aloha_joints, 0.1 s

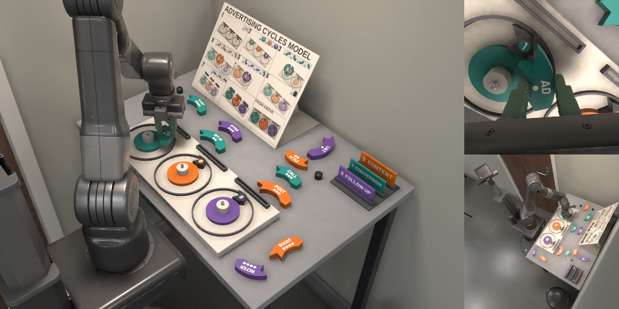R joints -48 30 108 0 42 5, 363 237 69, 0 0 -100, 68 -73 0, 30. Torso joints 468. Base. Camera -210 -767 1040, 46 57 -68, 77 -63 0
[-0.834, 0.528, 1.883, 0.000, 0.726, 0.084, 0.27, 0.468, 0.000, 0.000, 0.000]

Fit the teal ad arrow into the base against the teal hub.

[-0.836, 0.527, 1.884, -0.005, 0.724, 0.092, 0.00, 0.468, 0.000, 0.000, 0.000]
